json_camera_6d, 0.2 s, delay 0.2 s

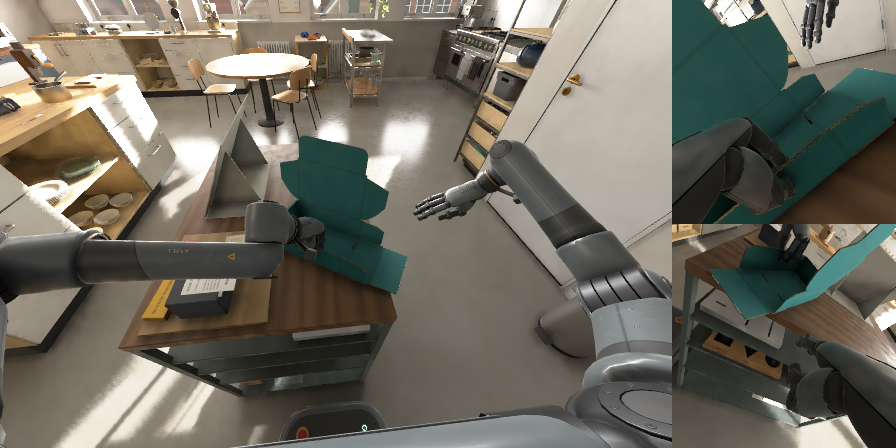R 355 -9 695, 7 70 71, -99 -6 16, 49, tips 28 82 94, 33 142 96, 6 153 101, -22 144 97. L -58 74 598, 0 70 72, -49 63 -61, 0, tips 17 -40 123, 24 -54 124, 6 -54 124, -13 -53 121. Base. Camera 1410, 0 -69 -72
{"right": {"position": [0.355, -0.009, 0.695], "rotation": [-0.151, 0.709, -0.689, -0.986, -0.056, 0.158], "gripper": 0.049, "thumb": [0.028, 0.082, 0.094], "index": [0.033, 0.142, 0.096], "middle": [0.006, 0.153, 0.101], "ring": [-0.022, 0.144, 0.097]}, "left": {"position": [-0.058, 0.074, 0.598], "rotation": [0.874, 0.348, -0.339, -0.486, 0.625, -0.611], "gripper": 0.000, "thumb": [0.017, -0.040, 0.123], "index": [0.024, -0.054, 0.124], "middle": [0.006, -0.054, 0.124], "ring": [-0.013, -0.053, 0.121]}, "base": [0.000, 0.000, 0.000]}

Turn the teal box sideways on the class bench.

{"right": {"position": [0.355, -0.009, 0.695], "rotation": [-0.151, 0.709, -0.688, -0.986, -0.056, 0.158], "gripper": 0.049, "thumb": [0.028, 0.082, 0.093], "index": [0.034, 0.142, 0.096], "middle": [0.006, 0.152, 0.102], "ring": [-0.022, 0.144, 0.097]}, "left": {"position": [-0.033, 0.087, 0.586], "rotation": [0.975, 0.155, -0.157, -0.221, 0.699, -0.680], "gripper": 0.000, "thumb": [0.021, -0.067, 0.111], "index": [0.023, -0.039, 0.117], "middle": [0.006, -0.046, 0.121], "ring": [-0.013, -0.048, 0.119]}, "base": [0.000, 0.000, 0.000]}
